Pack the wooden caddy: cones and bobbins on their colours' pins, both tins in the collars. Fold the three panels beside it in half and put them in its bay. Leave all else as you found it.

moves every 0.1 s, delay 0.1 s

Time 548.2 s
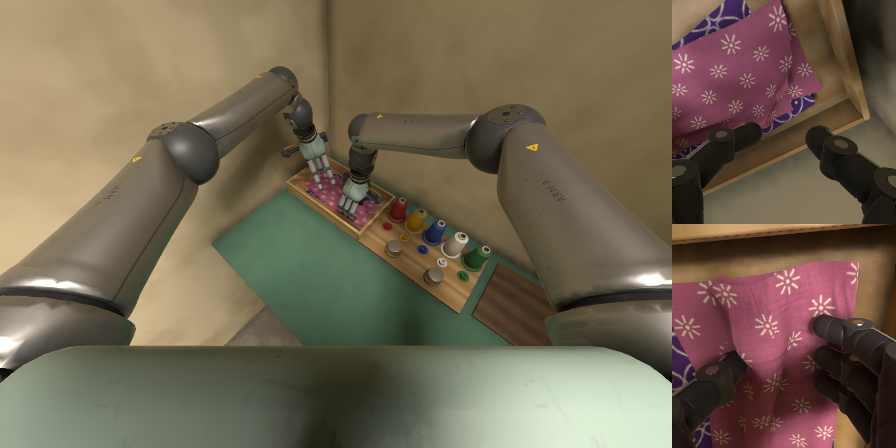C556 R519657371498600497434497425047t500465645i523529647m500529647r477529646e565554323 L486636406517595526471480594030t500524645i523397629m500477647r477397629e440560323 E500556

Rt500496501i500499500m500499500
Rt500505500i500496499m500496499r500497500
Rt500512499i500493499m500494499r500493499
Rt500515497i500493498m500493498r500492498
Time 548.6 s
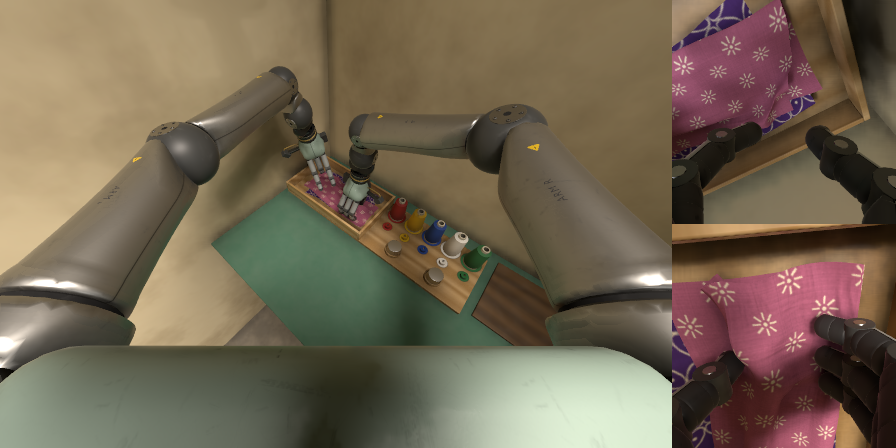C556 R519657371498600498434497425046t500464645i523528646m500528646r477531647e566553323 L486636406517595526471480594030t500524645i523397629m500477647r477397629e440560323 E500556

Ri500494499m500494499r500493499
Rt500506499i500496500
Rt500501501m500498501
Rt500499501
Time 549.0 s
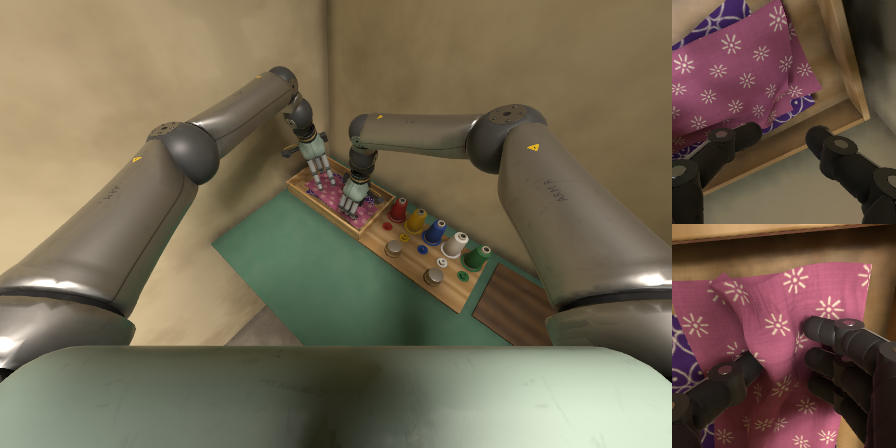C556 R519657371498600498434497425027t500476643i523521646m500522645r477523645e566554323 L486636406517595526471480594030t500524645i523397629m500477647r477397629e440560323 E500556

Rt500498501m500499501r500499501
hold
Rt500498501r500500501
R501500500500501499500t500496501i500505501m500505500r500504500
R502500501i500506501m500506500
R502500501t500493501i500510501m500509500r500508500
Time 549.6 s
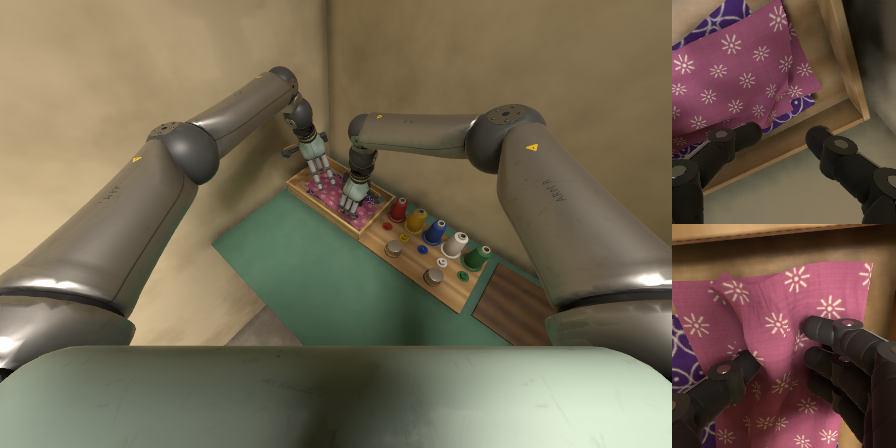C556 R519657371499600498433498426032t500473644i523523646m500523646r477524646e565554323 L486636406517595526471480594030t500524645i523397629m500477647r477397629e440560323 E500556

R502501501t500498500i500504500m500504500r500503500
R502501501t500495500i500505500m500505500r500505500
Ri500502500m500502500r500502500
R501500501t500492500i500505500m500505500r500505500
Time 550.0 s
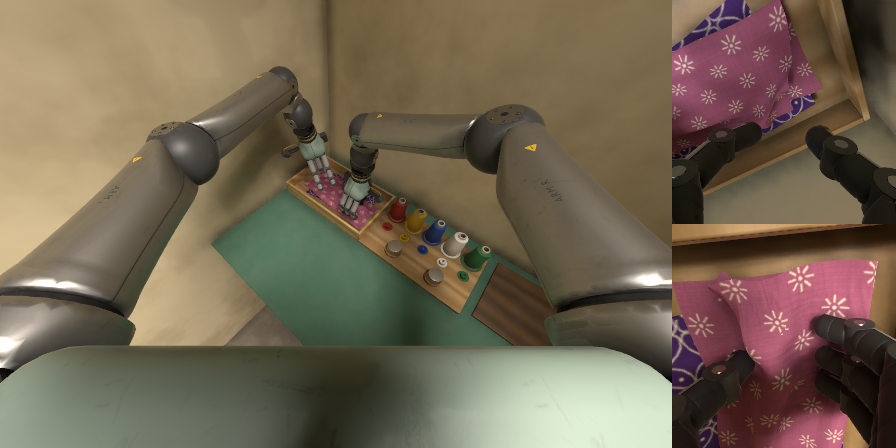C556 R520657372499600498433498426042t500470645i523529647m500530646r477529646e565554323 L486636406517595526471480594030t500524645i523397629m500477647r477397629e440560323 E500556

R502500501501500499500t500495500i500503500m500502500r500503500
R502501500t500493500i500505500m500505500r500505500
R501501500t500493500i500507500m500507500r500507500
Ri500507500m500507500r500507500
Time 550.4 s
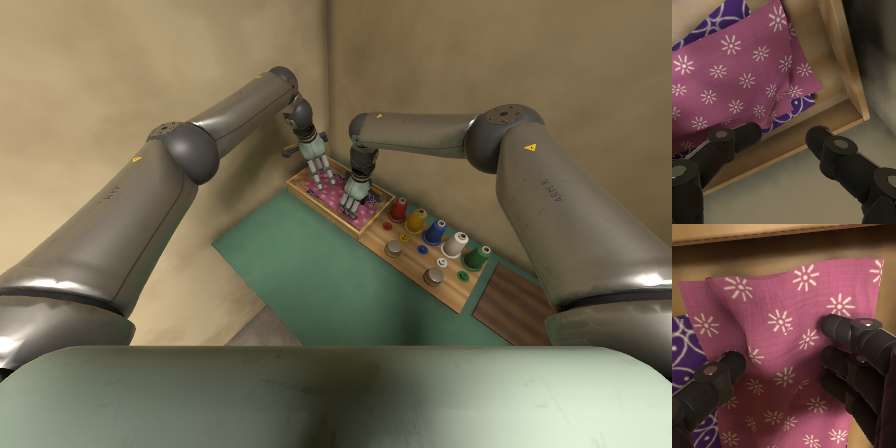C556 R520657373500600499433499426053t500463645i523534647m500534646r477534646e565554323 L486636406517595526471480594030t500524645i523397629m500477647r477397629e440560323 E500556

hold
hold
hold
hold
R500496499
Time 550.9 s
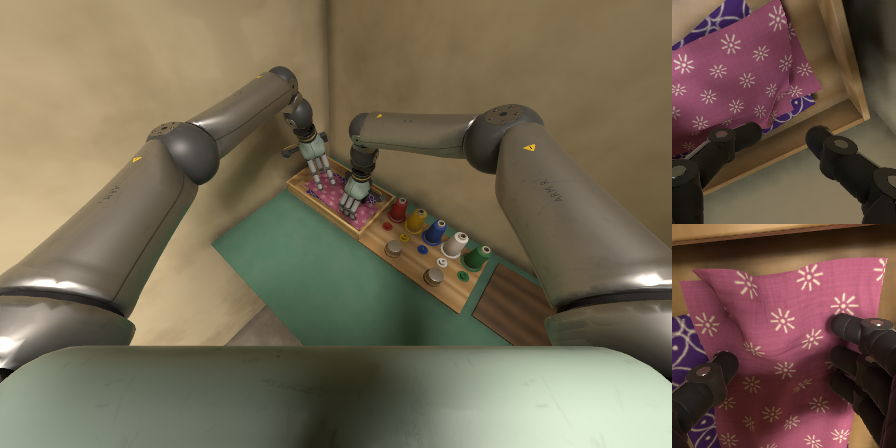C556 R520657373500600499433499426063t500459645i523539647m500539646r477540646e565554323 L486636406517595526471480594030t500524645i523397629m500477647r477397629e440560323 E500556

R500492499
R501486498
R501482498500499501500
R501483498500497500500
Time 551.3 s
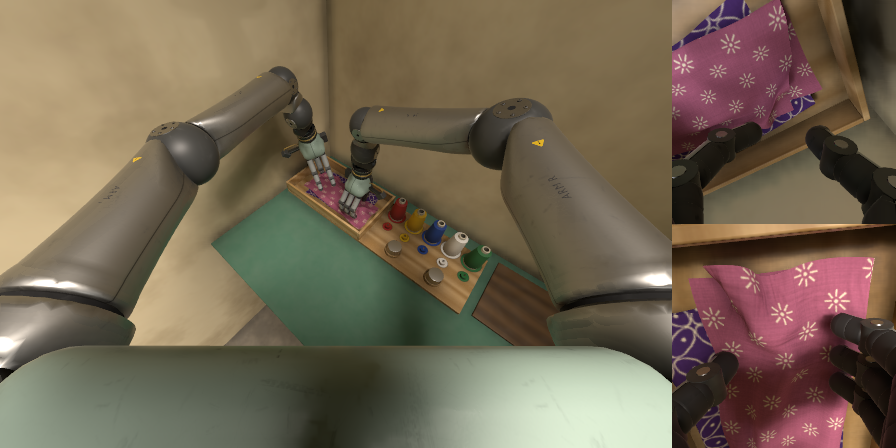C556 R521653373499600499433499426063t500459645i523540647m500539646r477540646e566551323 L486636406517595526471480594030t500524645i523397629m500477647r477397629e440560323 E500556

R501485497500496500500
R500483497500494500500
R501480497501493500500
R502480496501493500500
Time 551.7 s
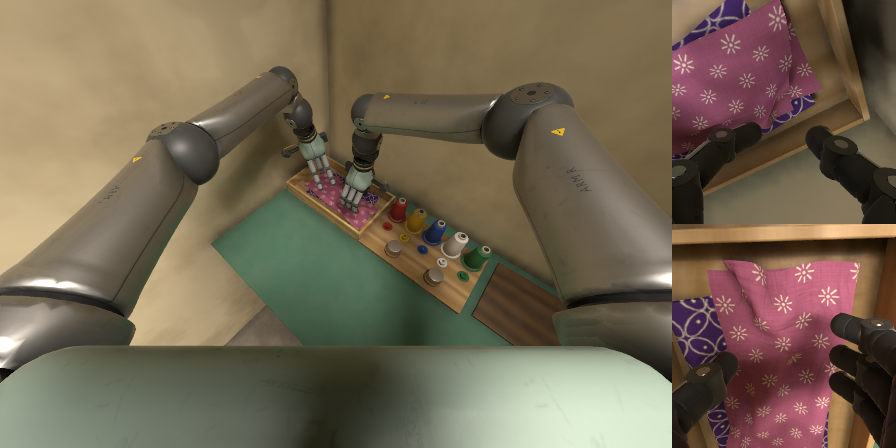C556 R521645372499600499439499421063t500459645i523540647m500539646r477540646e568546323 L486636406517595526471480594030t500524645i523397629m500477647r477397629e440560323 E500556

R502482496500494500500
R501485497500495500500
R501488498500497500500
R501492498500498499500
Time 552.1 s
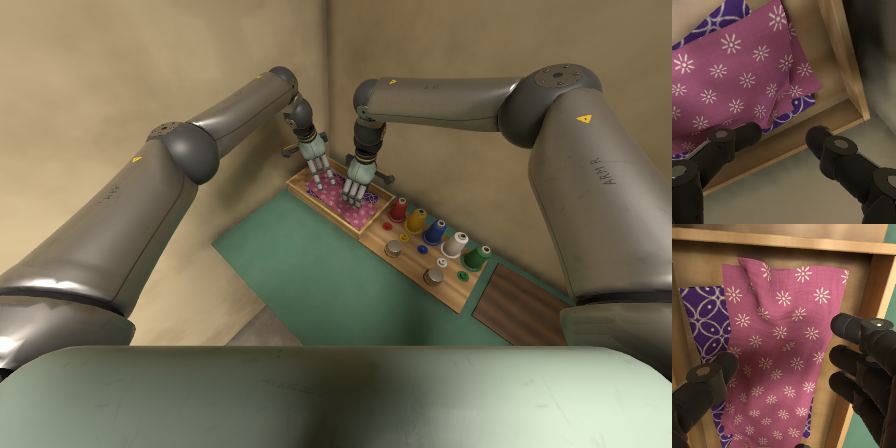C556 R521637371499600500446499416063t500459645i523540647m500539646r477540646e571541322 L486636406517595526471480594030t500524645i523397629m500477647r477397629e440560323 E500556

R500495498500498499500
R500498498
hold
hold
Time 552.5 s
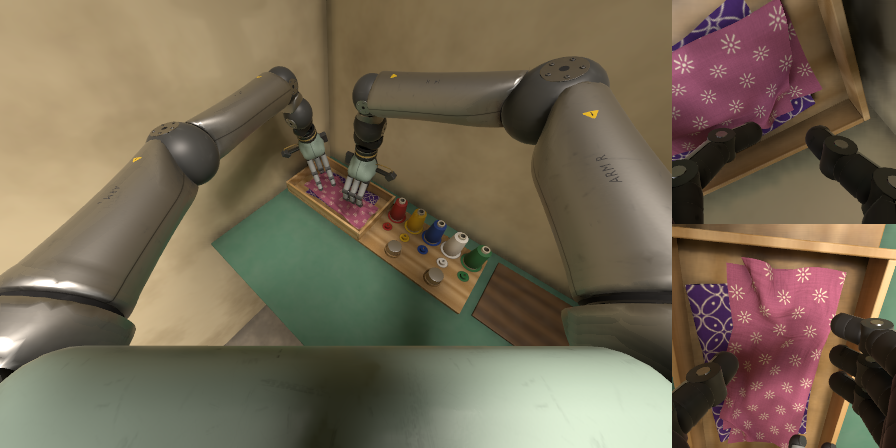C556 R522635371500600500448500415063t500459645i523540647m500539646r477540646e571539322 L486636406517595526471480594030t500524645i523397629m500477647r477397629e440560323 E500556

Lt500499500m500501500
L501501499500499499500
L502503499499499498500
L503504499498499497500
L505504500498498496500
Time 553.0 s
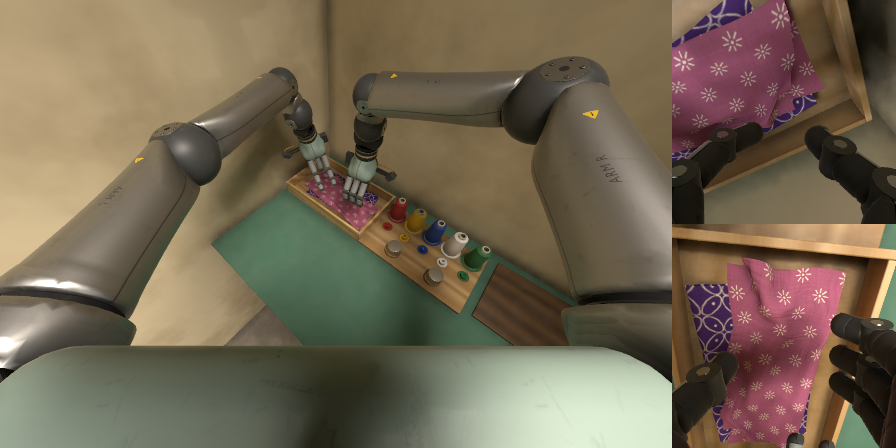C556 R522635371500600500448500415063t500459645i523540647m500539646r477540646e571539322 L487637406519595525470481593028t500524645i523397629m500478647r477397629e441560323 E500556

L506506500498497495500
L506507501498497494500
L506508501497496494500
L508509500496496493500
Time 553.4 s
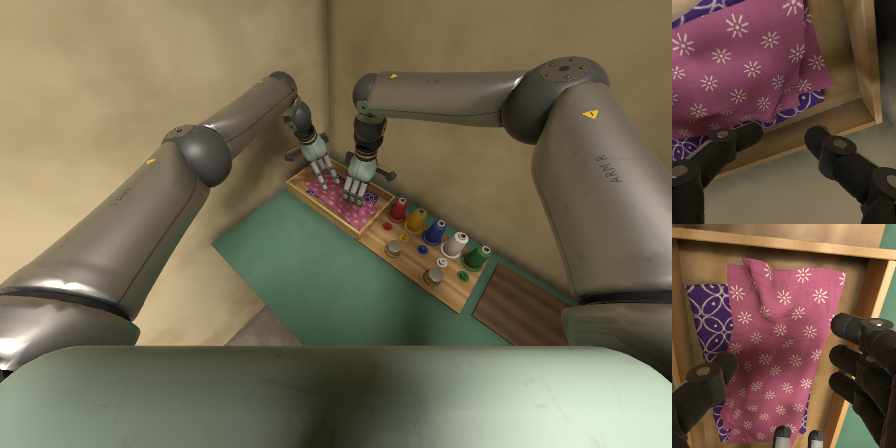C556 R522635371500600500448500415063t500459645i523540647m500539646r477540646e571539322 L489639407525594522464488593028t500524645i523397629m500478647r477397629e445561322 E500556

L509508501497496493500e529497498
L509508501497496493500
L507510500497495492500
L510511500497494492500
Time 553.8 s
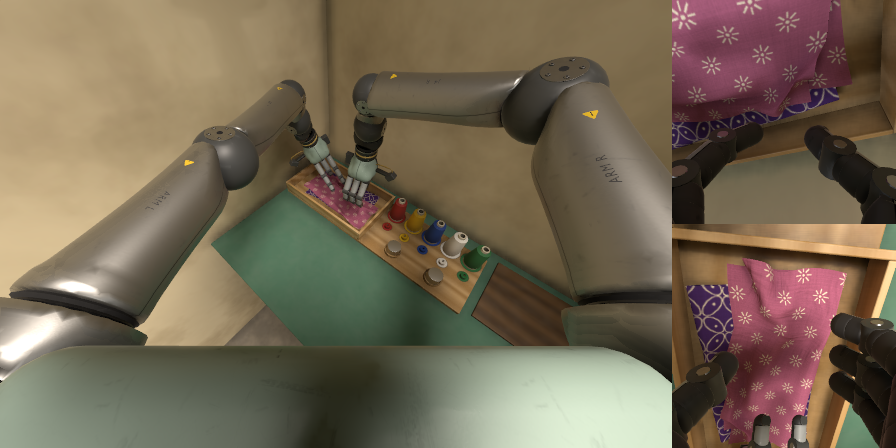C556 R522635371500600500448500415063t500459645i523540647m500539646r477540646e571539322 L493643408534592519457497590028t500524645i523397629m500478647r477397629e457561321 E500556

L511513500498494494500e499509498
L511514501499494496500e498508499
L508512501500494496500e500509498
L508509500500495496500e503508498
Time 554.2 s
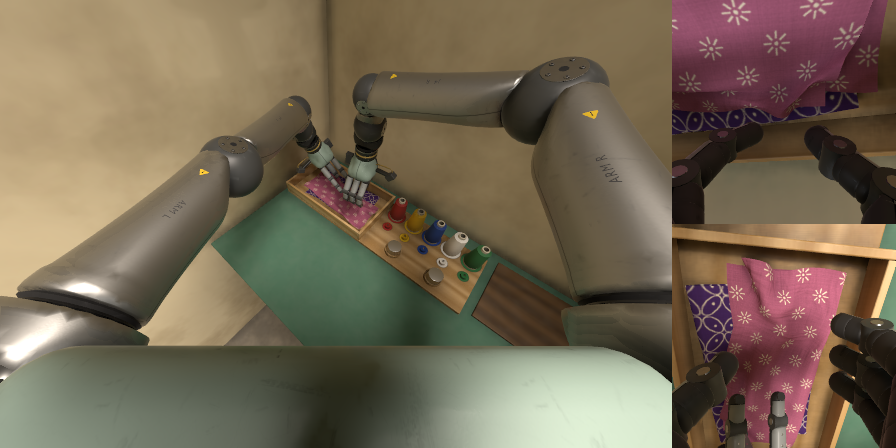C556 R522635371500600500448500415063t500459645i523540647m500539646r477540646e571539322 L498649409539590520449503586028t500524645i523397629m500478647r477397629e458565321 E500556

L506507500500496497500e501506499
L503505499e499503500
L501504499500498499500e497502499
L501502499e498500500
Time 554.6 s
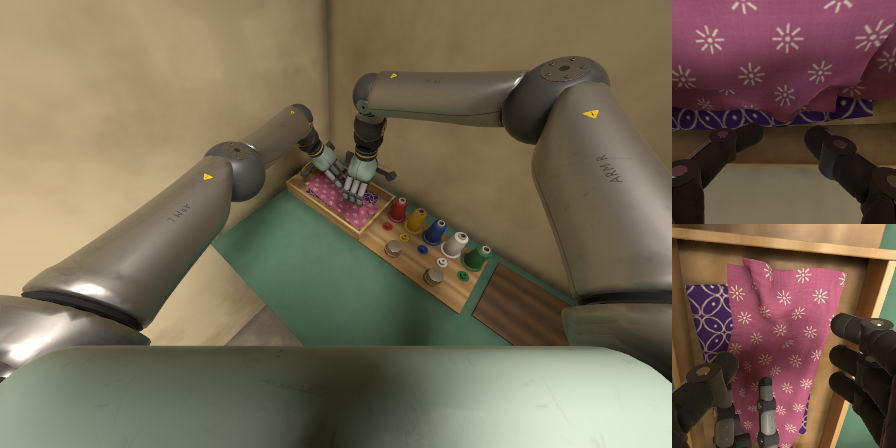C556 R522635371500600500448500415063t500459645i523540647m500539646r477540646e571539322 L500651410541588522445506583028t500524645i523397629m500478647r477397629e459567320 E500556

Le499500500
hold
hold
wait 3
L499499497
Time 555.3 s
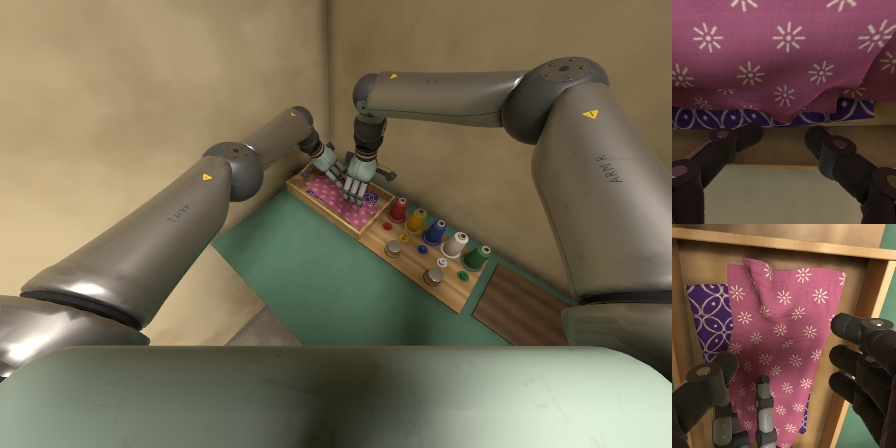C556 R522635371500600500448500415063t500459645i523540647m500539646r477540646e571539322 L501652410542588522444506582028t500524645i523397629m500478647r477397629e458567320 E500556

hold
hold
hold
L500502498
